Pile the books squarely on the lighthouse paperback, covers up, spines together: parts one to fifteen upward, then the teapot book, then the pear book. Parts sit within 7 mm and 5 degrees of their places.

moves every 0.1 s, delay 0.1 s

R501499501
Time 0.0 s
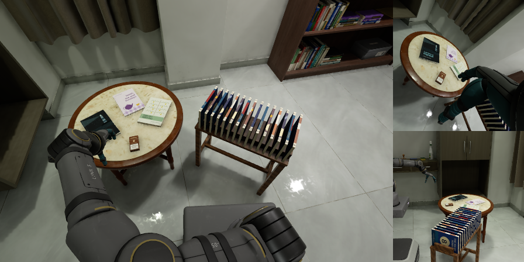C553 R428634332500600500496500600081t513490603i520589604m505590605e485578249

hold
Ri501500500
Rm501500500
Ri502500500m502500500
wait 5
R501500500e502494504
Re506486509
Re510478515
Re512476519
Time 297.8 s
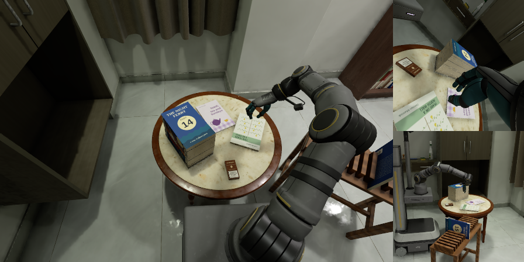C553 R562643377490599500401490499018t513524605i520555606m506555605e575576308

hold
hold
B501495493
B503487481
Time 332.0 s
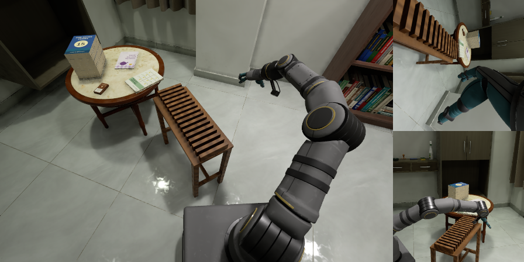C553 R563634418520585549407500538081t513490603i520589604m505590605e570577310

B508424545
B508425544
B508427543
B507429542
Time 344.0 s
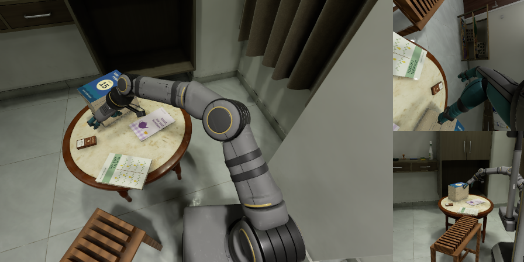C553 R420632362469585542420500440081t513490603i520589604m505590605e519579321

B559493498
B554493498
B548494498
B542495499
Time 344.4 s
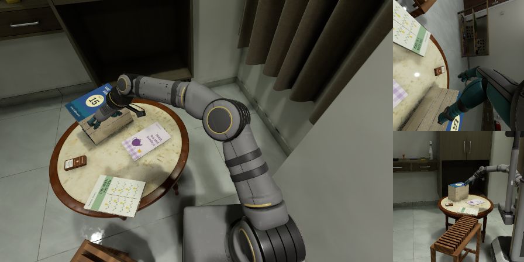C553 R420632362469585542420500440081t513490603i520589604m505590605e519579317

B536496499
B530496499
B524497499
B517498499
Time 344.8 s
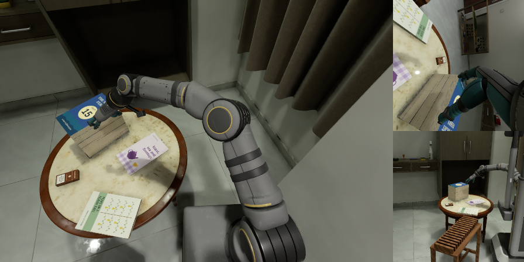C553 R420632362469585542420500440081t513490603i520589604m505590605e519579318

B510499499
hold
hold
hold
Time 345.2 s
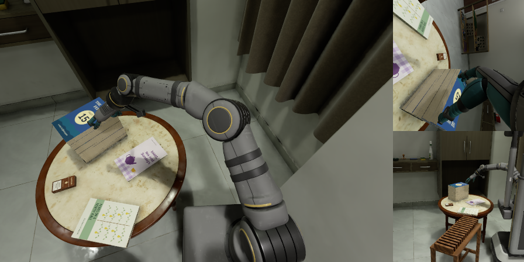C553 R420632362469585542420500440081t513490603i520589604m505590605e519579317

hold
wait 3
R501508501
R501519502
R502536503
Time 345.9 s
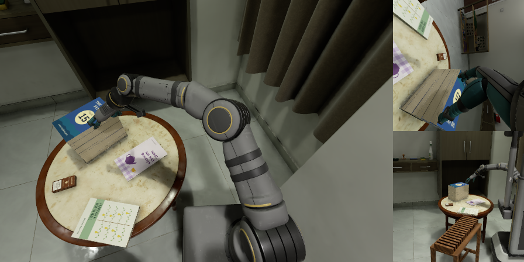C553 R420633362468585543420500440081t513490603i520589604m505590605e519580318

R502549504
R502558505
R502561506
R502561506
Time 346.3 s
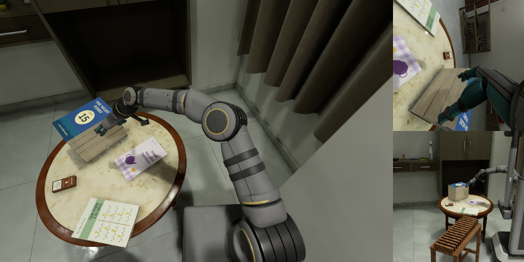C553 R420647364468585542420500440081t513490603i520589604m505590605e518585321

R502561506500499500500
R502560505
R502559505
R502551504
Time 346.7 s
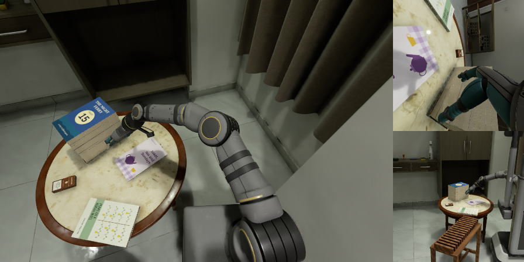C553 R421668365468585542421500439081t513490603i520589604m505590605e516599324

R502541501
R503529498
R505520494500499500500
R509511487498494499500
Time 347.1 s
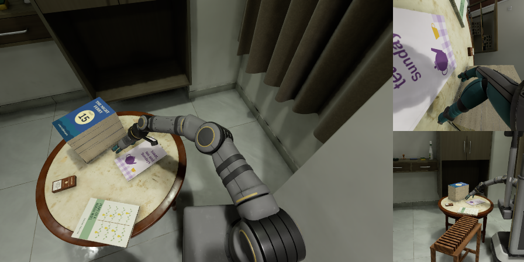C553 R421683366468585542421500439081t513490603i520589604m505590605e514610325

R512505478496489497500
R515501472494484495500
R518499469493482493500
R521499470493482492500
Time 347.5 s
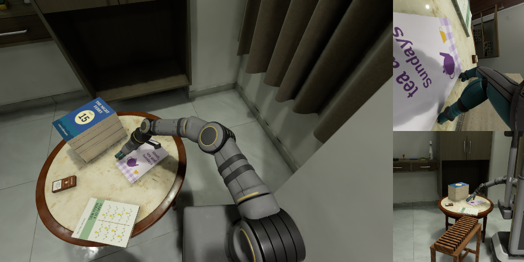C553 R424687360466587536427500431081t513490603i520589604m505590605e517610326

R524498471493483491500i501501500
R527499472493484491500
R528499474493484490500
R529500475494484490500
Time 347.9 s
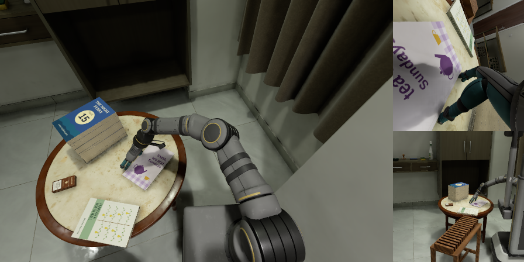C553 R433687348470593520445500417081t513490603i520589604m505590605e520606326

R530500476494484489500
R531499478495484489500i500501500
R532499479495484489500
R533499481496484489500
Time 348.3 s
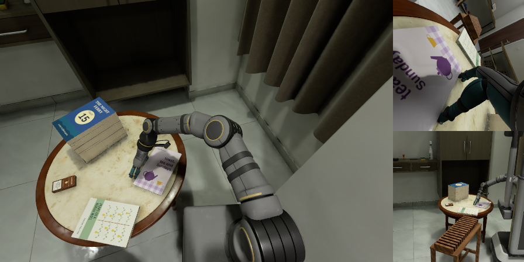C553 R444687340479597509462500408081t513490603i520589604m505590605e520603326

R534500482496484489500
R534500483497484489500
R534500486497485489500
R532500489498486490500
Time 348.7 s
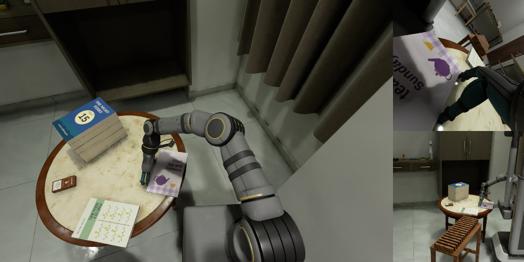C553 R454687334489599503477500403081t513490603i520589604m505590605e521600326

R526499493498489491500
R517499496499493494500
hold
hold
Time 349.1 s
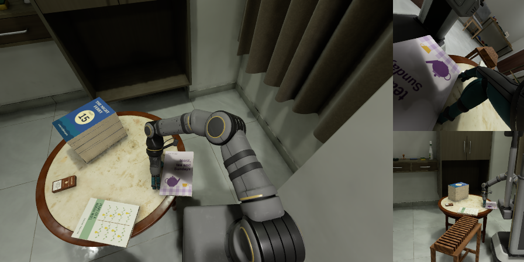C553 R463687331499600500491500400081t513490603i520589604m505590605e521598326

hold
hold
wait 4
R495493500t500510501i500492501m500494500
R490485500t500516501i500486501m500488500
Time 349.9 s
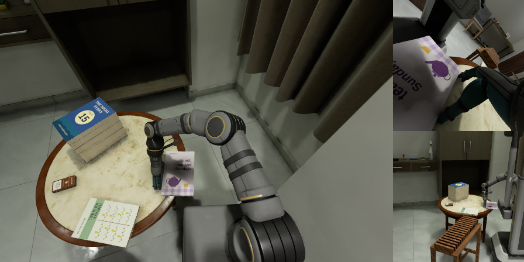C553 R464687331500600500492500400081t513492604i520587605m505588605e521598326

R491468501500502499500t500515501i500486501m500487501
R497456501499506498500t500512500i500489500m500487500
R506460502498514495500t500513500i500489500m500488500
R513474502496522492500t500513500i500489500m500488500
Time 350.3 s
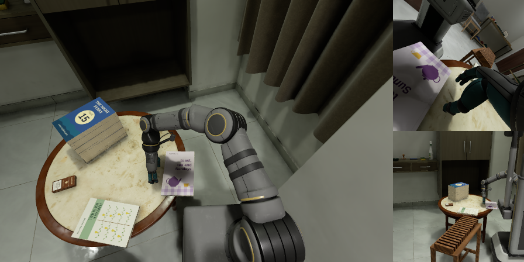C553 R462676331502600500488500401053t513508605i520572606m505574605e521594325

R517488503495527489500t500510500i500488500m500488500
R519495503494528488500t500503500i500495500m500495500
R519498503494528488500t500503500i500496500m500495500
R519499503494528488500t500502499i500498499m500498499
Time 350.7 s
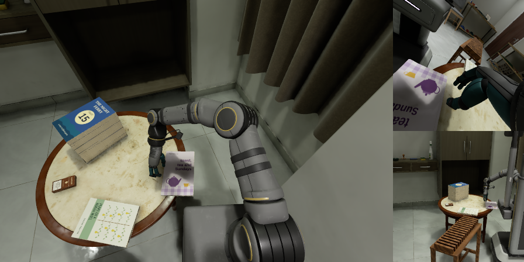C553 R467672332513599492459498409031t513518605i520561606m505562605e526588324

R518499502493529488500t500510498i499494499m500495499
R517499501492529488500t500501500i500498500m500499500
R517498501492528489500t500506499i500496500m500497500
R516498501492528489500t500496501i500502501m501500501
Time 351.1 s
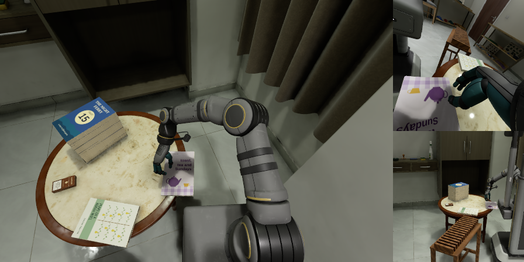C553 R473671332522595478430499428022t513523604i520557605m505559605e531585324

R516498500492528489500i500502500
R515498500491528488500m500501500
R515497500490527488500
R514497500490527489500
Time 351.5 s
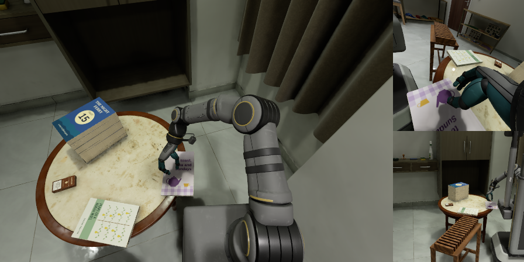C553 R479671331524589461411504455026t513520605i520558605m505558605e536582323

R514497500489527489500
R513497500489527489500
R513497500488527489500
R512497500488527490500
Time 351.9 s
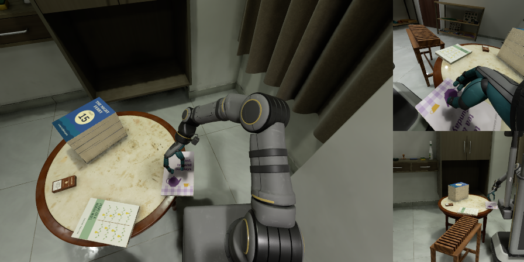C553 R484669330519578441402514488026t513520605i520558605m505559605e541579322

R512497500488527490500
R511497500488527490500
R512497501487527490500
R511498501487527490500
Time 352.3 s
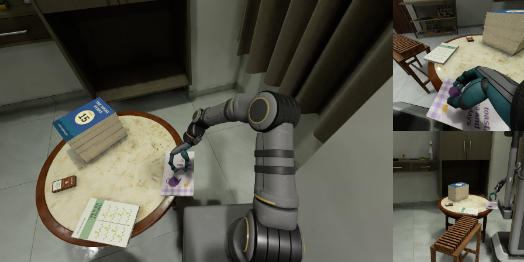C553 R487668330506567426405526516026t513520605i520558605m505559605e545576320

R511498502486527490500
R511498501486526491500
R511497501485526491500
R511497502485526491500
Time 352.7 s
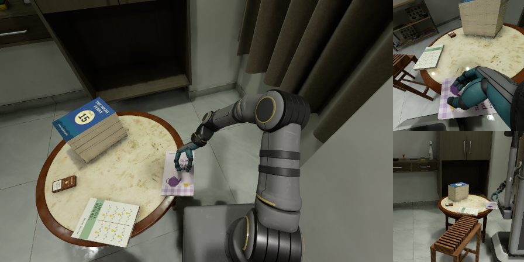C553 R490667330488554417418541539026t513520605i520558605m505559605e548574318

R511498502485526492500
R511498503485526492500
R511499502485526492500
R511499502484526492500
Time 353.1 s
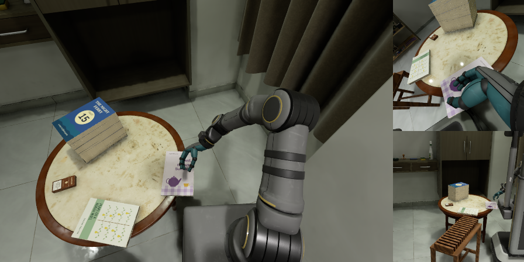C553 R493666331466541415437557553026t513520605i520558605m505559605e550571316

R511499503484526493500
R511499503484526493500
R512500503484526494500
R512500503483526494500
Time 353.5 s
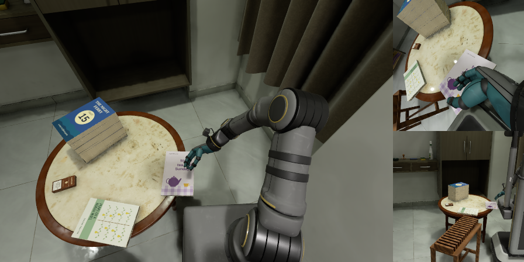C553 R496665332444529423460572557026t513520605i520558605m505559605e552569314

R513500503483526494500
R513500503483525495500
R513501503483525495500
R513502503482525496500
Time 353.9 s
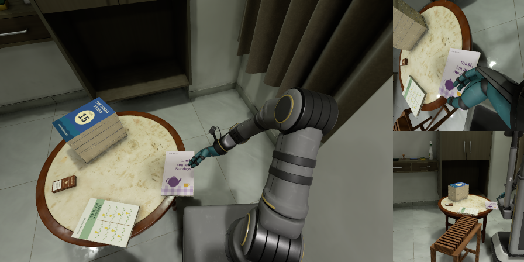C553 R499665334424519438481585550026t513520605i520558605m505559605e554567312

R514502502482526495500
R514502502482526496500
R515502502482526496500
R515503501482525497500
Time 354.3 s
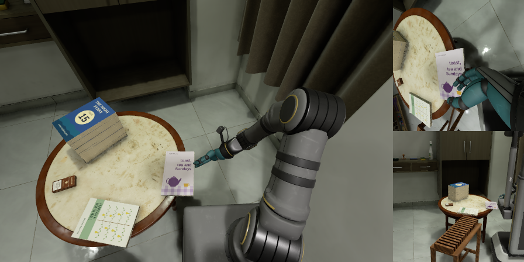C553 R503666335410513457497593536026t513520605i520558605m505559605e555566310

R515503501482525497500
R515504500483525497500
R514509500483524498500
R513515500485521498500
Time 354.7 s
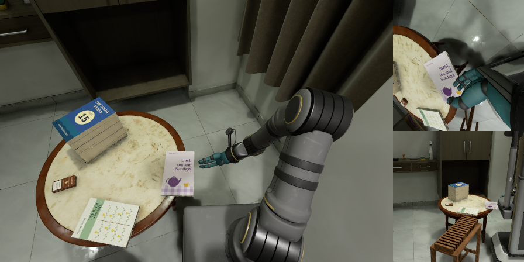C553 R508667336401510487508599512026t513520605i520558605m505559605e557564308

R510523500489515499500
R506528500493509499500
R503528500497505499500
R501525500
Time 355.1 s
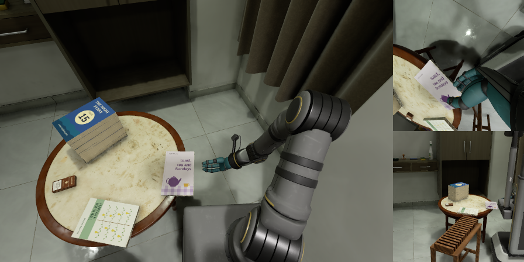C553 R511675337401510499510599501026t513520605i520558605m505559605e559568310

R500516500
R500508500500500500500
hold
hold
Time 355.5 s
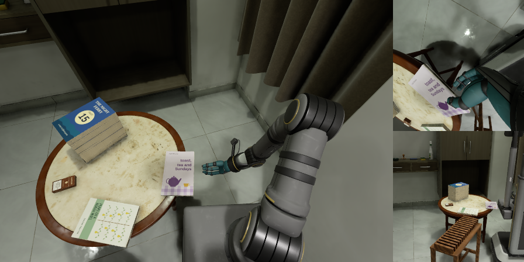C553 R511680337401510501510599500026t513520605i520558605m505559605e561573314

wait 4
R498508500
R494517499
R486524499
R478523499
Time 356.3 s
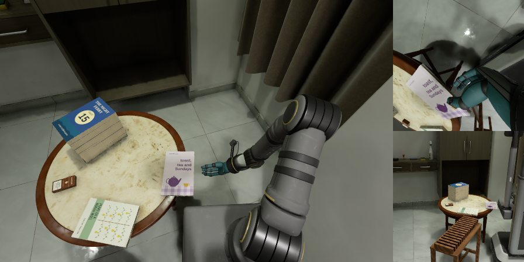C553 R510684336401510500510599500026t513520605i520558605m505559605e562575315

R474516500
R474508500
R476503500
R480501500
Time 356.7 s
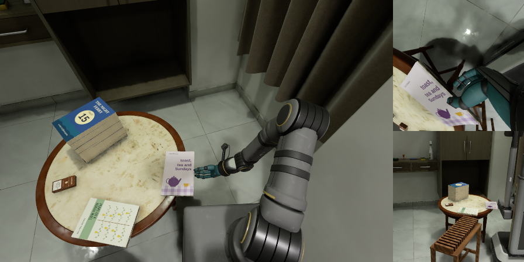C553 R500689336401510500510599500026t513520605i520558605m505559605e561582320

R487500500
R494499500
hold
hold
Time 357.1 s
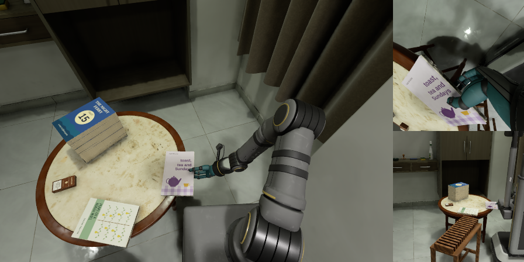C553 R497689336401510500510599500026t513520605i520558605m505559605e560583320

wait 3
R500500501
hold
hold
R500500500
hold
hold
Rt500506500i500496500m500495500
hold
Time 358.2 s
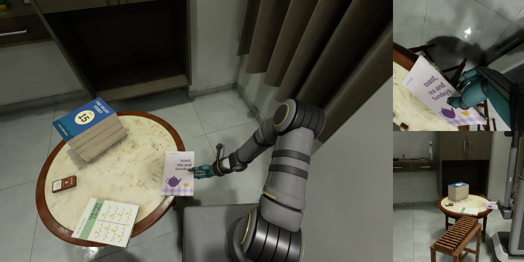C553 R497689336401510500510599500026t513520605i520558605m505558605e560583320

Rt500506500i500496500m500495500
Rt500505500i500495500m500495500
Rt500504500m500495500
Rt500505500i500495500m500495500
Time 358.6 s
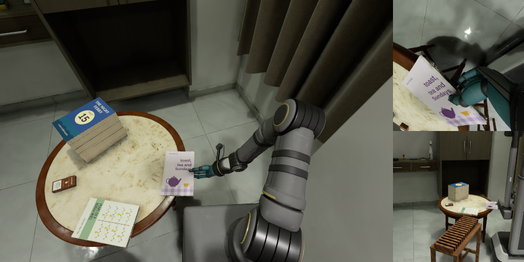C553 R497689336401510500510599500013t513527605i520552605m505552605e560583320

Rt500505500i500495500m500495500
Rt499500500i500495500m500495500
Ri500495500m500499500
R500500500t500507498i499498499m500497499
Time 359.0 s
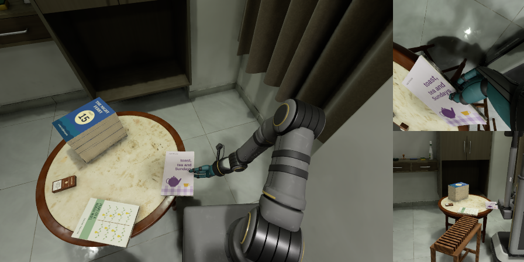C553 R497689336401511500511599500007t513529605i520548606m505547606e560583320

Rt502520493i498494497m500493496
Rt503529487i497489495m499488493
Rt504530485i497487494m499486492
R500499500i498486494
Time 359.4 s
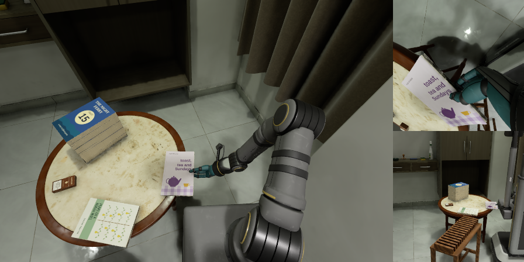C553 R497689336401510500510599500003t513531605i519547605m505547605e560583320

R500493500
R500485500
R500474500i496487494
R500466500
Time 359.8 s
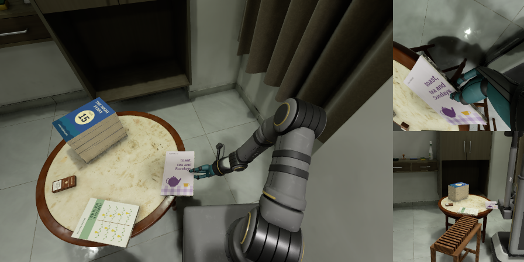C553 R497686336401511501511599500002t513531605i522546605m501546605e560579318

R499460500500501501500
R496457501
R490456502500503502500
R483454504500504504500
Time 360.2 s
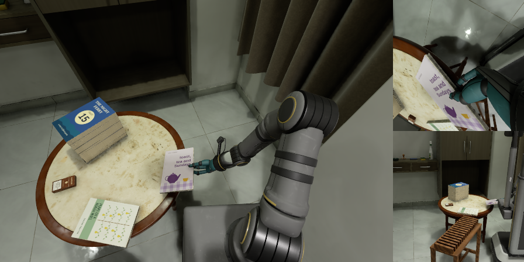C553 R496673336401510502510599500002t514531605i519547605m501544604e556567311

R478453505500506505500t502530484i498486493m503490494
R473451507501507507500
R470450508501508507500
R468449508501509508500t501529485m503489494
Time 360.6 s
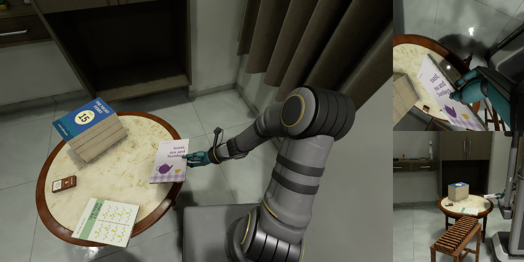C553 R488657339401505509505600500002t513531605i519547605m501544604e550557301

R465448508501509508500
R461448509501510507500
R457451511501511506500i498486494m499490495
R454456511501511505500
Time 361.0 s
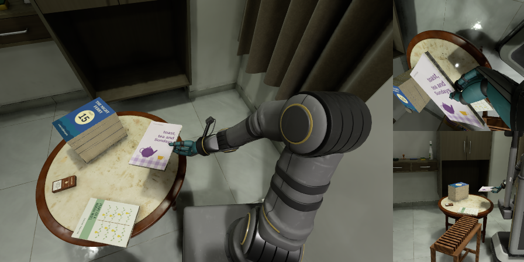C553 R476639342402497520498600501003t513531605i519546604m507546605e543549289

R452463512501511505500
R451469512500511503500
R450473513500512502500
R448476513500512501500
